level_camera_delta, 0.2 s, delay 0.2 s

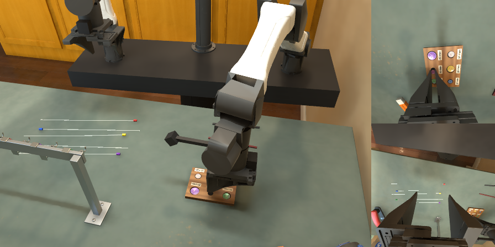R -238 431 779, 0 100 -7, 99 -1 -17, 75. L 29 604 443, -3 100 -7, 20 7 98, 9. Camera 1436, -3 67 74, 100 5 0

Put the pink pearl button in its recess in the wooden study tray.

R500500500500500500500 L501510500500498500497
